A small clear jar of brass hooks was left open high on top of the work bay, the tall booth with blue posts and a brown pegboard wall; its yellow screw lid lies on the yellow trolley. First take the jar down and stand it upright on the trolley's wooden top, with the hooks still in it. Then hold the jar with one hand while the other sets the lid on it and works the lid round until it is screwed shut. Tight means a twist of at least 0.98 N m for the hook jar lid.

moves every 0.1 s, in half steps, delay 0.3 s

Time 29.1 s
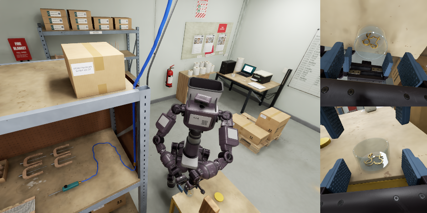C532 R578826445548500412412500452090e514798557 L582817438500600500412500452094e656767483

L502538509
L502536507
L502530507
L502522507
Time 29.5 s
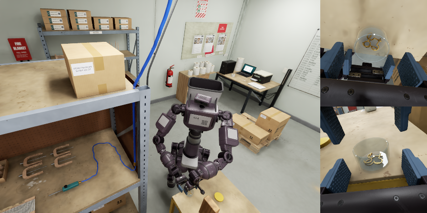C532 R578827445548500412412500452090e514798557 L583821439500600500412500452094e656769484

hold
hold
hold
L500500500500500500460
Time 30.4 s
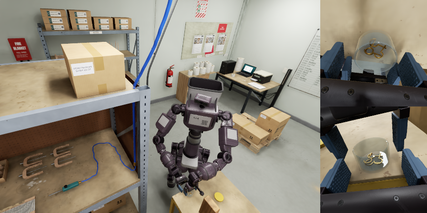C532 R578827445548500412412500452090e514798557 L583828440500600500412500452094e656771486

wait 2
L500496500
L500486500
L498480499
L500482500
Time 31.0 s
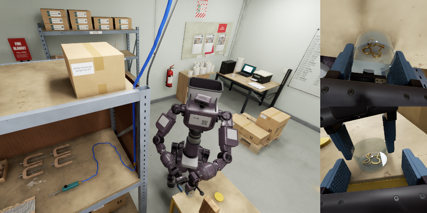C532 R578827445548500412412500452090e514798557 L583828440500600500412500452064e656771486

L500488500
R500500500
L500498500
hold
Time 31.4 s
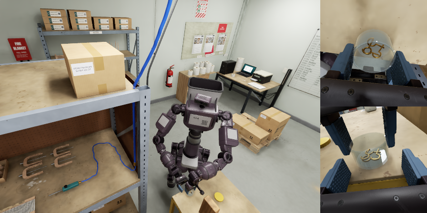C532 R578826445548500412412500452090e514798557 L583824441500600500412500452064e657770485

hold
R507500487
R516500477
R522500471
R520500472
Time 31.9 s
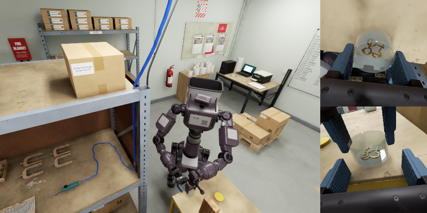C532 R578826445548500412412500452090e514798557 L583824441500600500412500452064e657770485

R517498475
R513500481
hold
hold
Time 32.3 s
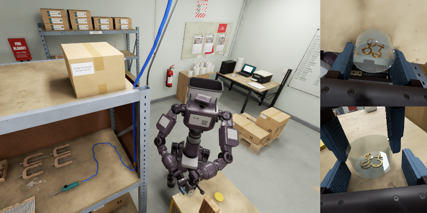C532 R582826440548500412412500452090e518797551 L583824441500600500412500452064e657770485

hold
R500500500500500500460
hold
hold
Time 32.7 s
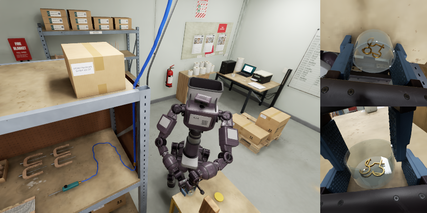C532 R584826437548500412412500452090e520796548 L583824441500600500412500452064e657770485

hold
hold
hold
hold
hold
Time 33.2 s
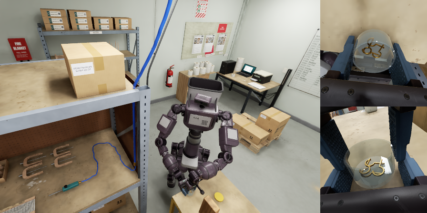C532 R584826437548500412412500452071e520796548 L583824441500600500412500452064e657770485

hold
hold
L502500501501500498516
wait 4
R500500500
L500490500500500500514
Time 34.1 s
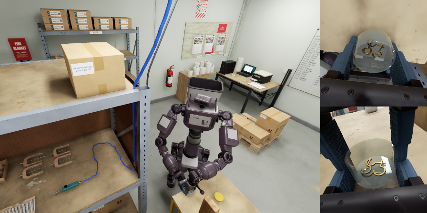C532 R584826437548500412412500452066e520796548 L583824440500600500412500452064e657770485

L502472499
L524464496
L556474492
L584488489e574510501
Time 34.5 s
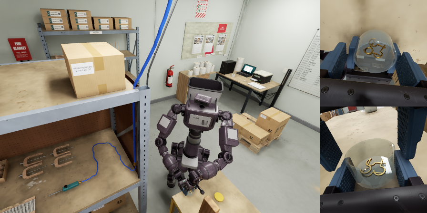C532 R584827437548500412412500452066e520796548 L583823441500600500412500452093e657770484

L599498486e585512506
L605506486e589510507
L609514485
L607518485
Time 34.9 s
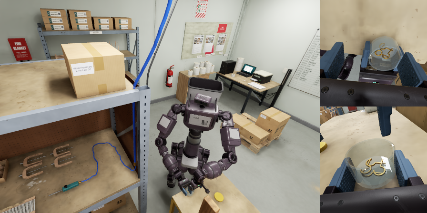C532 R584826437548500412412500452066e520796548 L594817439500600500412500452094e668770483

L605518486
L601518487
L592516487
L579512490
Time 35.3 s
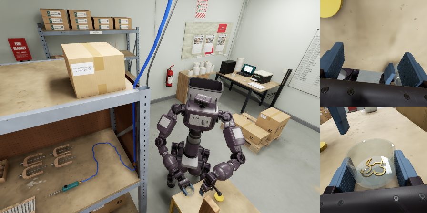C532 R584826437548500412412500452066e520797548 L617820436500600500412500452094e687771485

L566512492
L551510493
L539508494
L524504496
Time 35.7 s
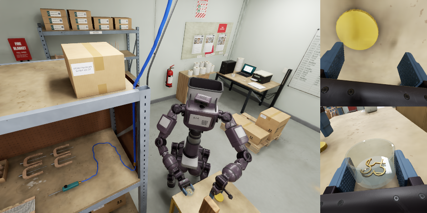C532 R584826437548500412412500452066e520796548 L637823433500600500412500452094e702770489

L511502499
L502500501
hold
hold
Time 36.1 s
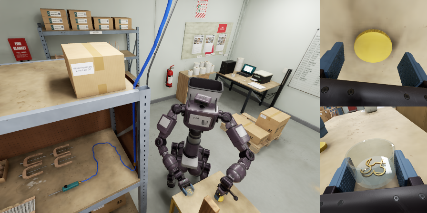C532 R584826437548500412412500452066e520796548 L645825432500600500412500452094e707770491

L497514503
L496528507
L496534509
L496532507
L497526505
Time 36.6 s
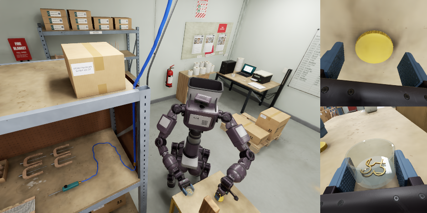C532 R584826437548500412412500452066e520796548 L645825432500600500412500452094e707770491

L497518503
L498510501
L499504502
hold
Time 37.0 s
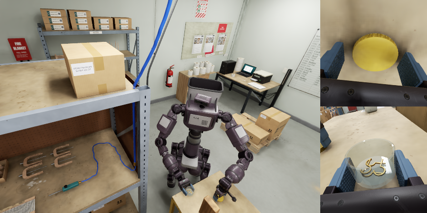C532 R584826437548500412412500452066e520797548 L645832434500600500412500452094e706773493

L500500500500500500466
L500500500
hold
hold
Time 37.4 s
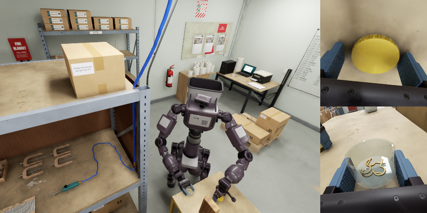C532 R584826437548500412412500452066e520796548 L644834434500600500412500452094e706773493

hold
hold
hold
hold
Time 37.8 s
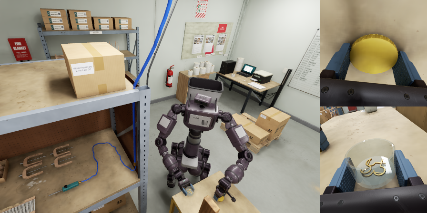C532 R584826437548500412412500452066e520796548 L644834434500600500412500452073e706773493

L494480500
L485460502
L468446502
L449444505
L422456507e450500479
L400474511
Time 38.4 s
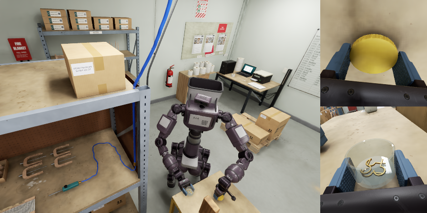C532 R584826437548500412412500452066e520796548 L642828435500600500412500452073e706772492

L389484513
L390482511
L392484511
L392488511
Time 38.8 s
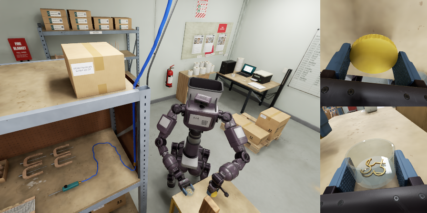C532 R584827437548500412412500452066e520797548 L624820436500600500412500452073e696771488

L400494511
L411500510
L426504508
L439506505
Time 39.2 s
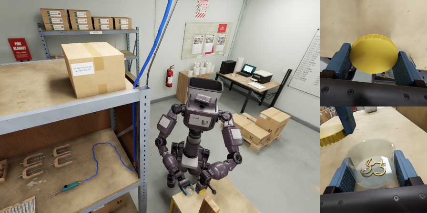C532 R584826437548500412412500452066e520797548 L601817439500600500412501452073e677770483

L455510505
L468510504
L485508502
hold
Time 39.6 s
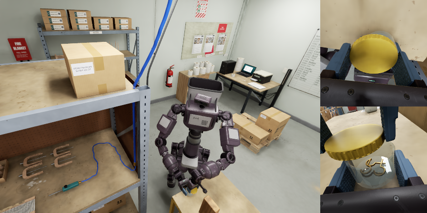C532 R584826437548500412412500452066e520797548 L586818440500600500412500452073e662769483

L500500500
hold
hold
L500502500
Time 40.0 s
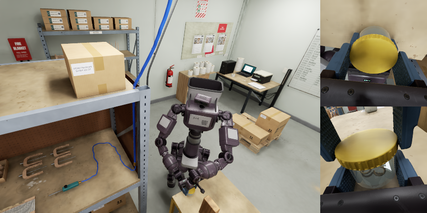C532 R584826437548500412412500452066e520797548 L583820440500600500412500452073e657769483

L499504502
L499508502
L499510502
L500512500
L500514500
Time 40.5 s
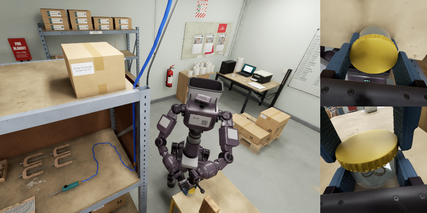C532 R584826437548500412412500452066e520797548 L583820441500600500412500452073e657769484

R500500500500500500500 L500500500500500500500
L499496502502500501500
hold
hold
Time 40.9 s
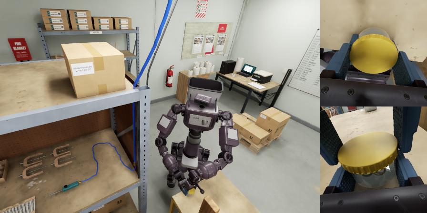C532 R584827437548501412412500452066e520797549 L583822440500600499412500452073e657769484

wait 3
L500502500
L500506500
L502508501
L502510501
hold
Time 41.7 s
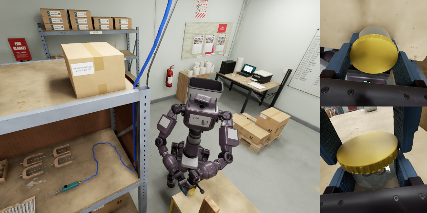C532 R584827437548501412412500452066e520797548 L583821441500600500412500452073e657769484

hold
hold
L499506502
hold
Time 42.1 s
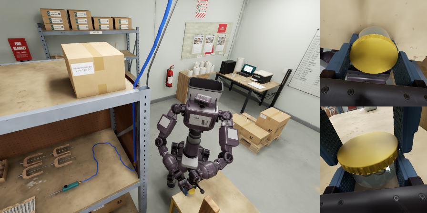C532 R584827437548502412412500452066e520797548 L583822440499600499412499452073e657769484

hold
L500508500
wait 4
L502506501
L499508502
hold
L501508504
hold
L501506502
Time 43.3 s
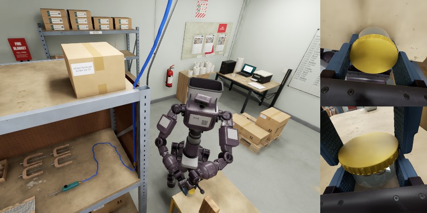C532 R584827437548501412412500452066e520797549 L583822440500600500412500452073e657769484

L502506501
L502508501
hold
L500508500
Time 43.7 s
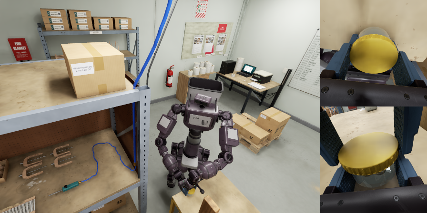C532 R584827437548501412412499452066e520797548 L583822441500600499412499452073e657769484

hold
hold
hold
hold
hold
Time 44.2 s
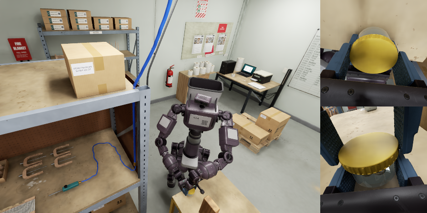C532 R584827437548501412412500452066e520797549 L583822440500600500412500452073e657769484

L500508500
L498508501
L496508501
L497508503
hold
L497508505
L496508507
L498506508
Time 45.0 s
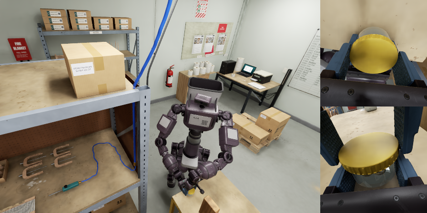C532 R584827437548501412412500452066e520797548 L582822440500600499412500452073e657769484

L501506504
L502508501
hold
hold
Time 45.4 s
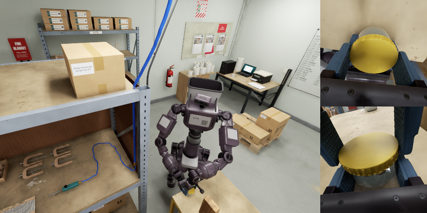C532 R584827438548501412412500452066e519796549 L582822441500600499412500452073e657769484

L501510502
L502512501
L504510499
hold
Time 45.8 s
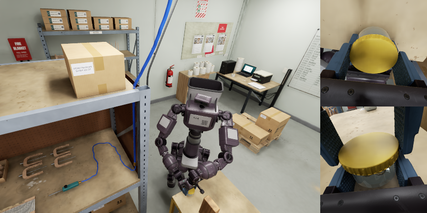C532 R584827438548501412412500452066e520797549 L583822441500600499412500452073e657769484

hold
L504508499
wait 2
L506510500
L507510498
L507508496
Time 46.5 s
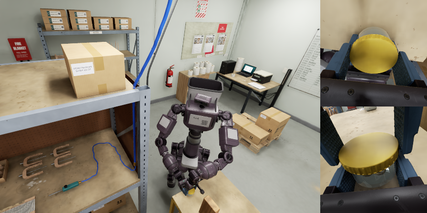C532 R584827438548502412412499452066e520797549 L583822440499600500412499452073e657769484

L504508499
L501510502
hold
L501508502
hold
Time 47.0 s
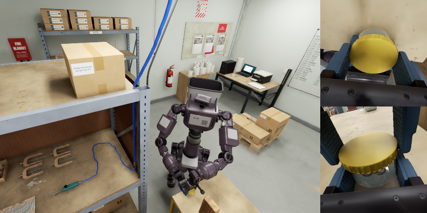C532 R584827437548501412412500452066e520797549 L583822440499600500412499452073e657769484

L499508502
L500510500
L498510499
L496508501
L496508501
L494508500
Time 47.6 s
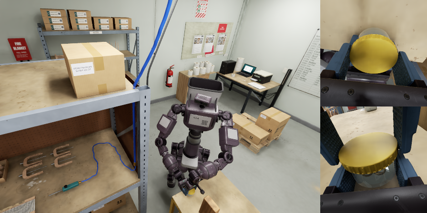C532 R584827437548501412412500452066e520797549 L583822440500600500412500452073e657769484

L493508502
hold
L494506507
L492506506
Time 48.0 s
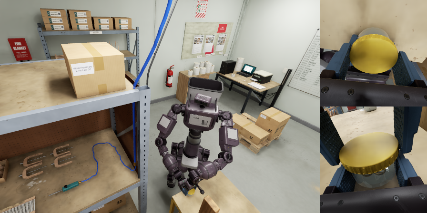C532 R584827437548501412412500452066e520797549 L582822440500600500413500451073e656769484

L492506508
L494508509
L496506509
L497506510
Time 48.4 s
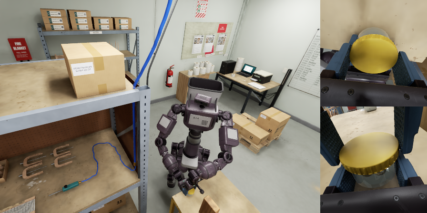C532 R583827438548501412412500452066e519797549 L582822440501600499413500451073e656769484

L499508510
L502508509
L503508505
L500508506
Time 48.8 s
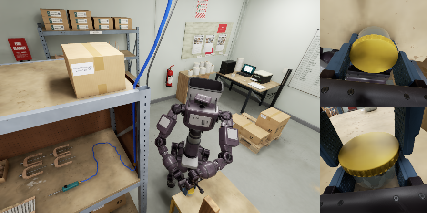C532 R583827438548501412412500452066e519796549 L582822441500600499412500452073e657769484

L499508504
L499510502
L499510502502502501500
hold
L501510502
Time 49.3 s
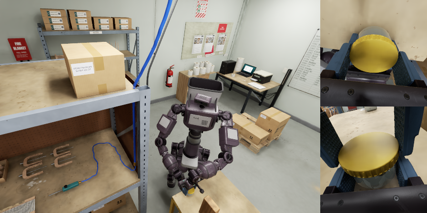C532 R584827438548501412412500452066e519797549 L582822441500600499412499452073e657770484

L503508503
L508508502
L508508502
L508508500
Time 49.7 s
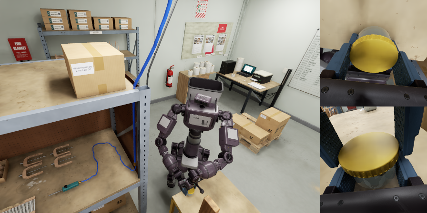C532 R584827438548501412412500452066e520797549 L582822441499600499412499452073e657770484

L504510501
L501510502
L501512502
L501512502502502499500
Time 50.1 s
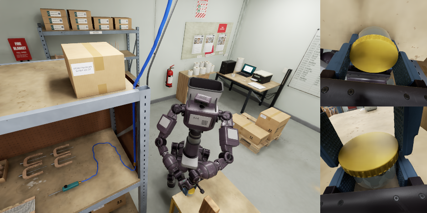C532 R584827438548502412412499452066e520797549 L583822441499600499412498453073e658770484

L501510502
L504510501
L506508502
L506508500
L507510498
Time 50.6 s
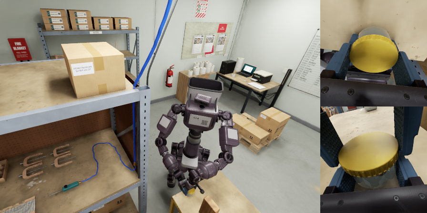C532 R584827438548501412412500452066e520797549 L583822441499600499412499453073e658770484

L509510496
L507510496
L507508496
L505508497
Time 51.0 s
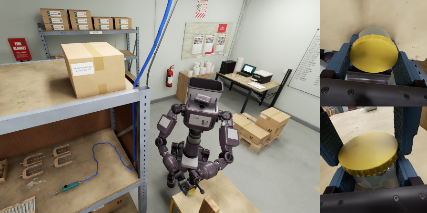C532 R584827438548502412412499452066e520797549 L583822441499600500411499454073e658769484

L504508501
L502510501
hold
L502510501
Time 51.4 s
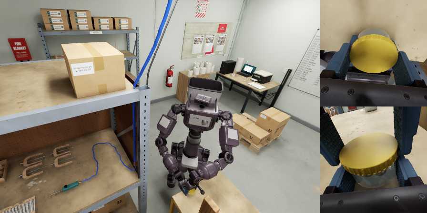C532 R584827437548501412412500452066e520797548 L583822440499600500412499453073e658769484

hold
hold
L502508501502500501500
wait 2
L501510502
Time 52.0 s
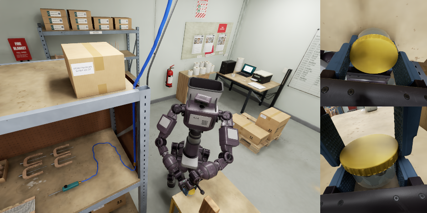C532 R584827437548501412412500452066e520797548 L583823440499600500412499453073e658769484

L501510504
L503508505
L505508503
L506508502
L504510501
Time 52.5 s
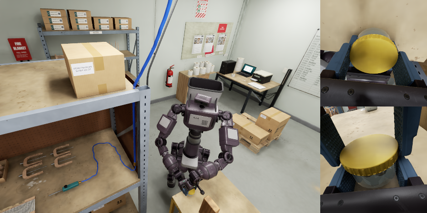C532 R584827437548501412412500452066e520796548 L583823440498600500412499453073e658769484

L504510499
hold
L502510499501500498500
L502508499
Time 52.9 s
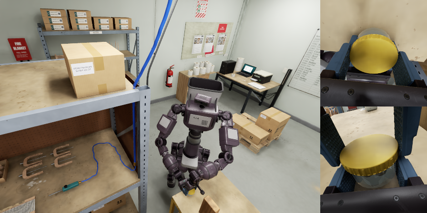C532 R584827437548502412412499452066e520797548 L583823440498600501412499453073e658769484

L501508498
hold
L499510502
L499508502
L501508504
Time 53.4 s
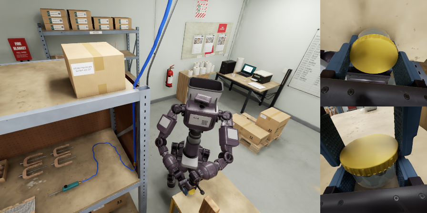C532 R584827437548502412412500452066e520797549 L583823440499600501411499453073e657769484

hold
L502508507
L504508507
L505508505
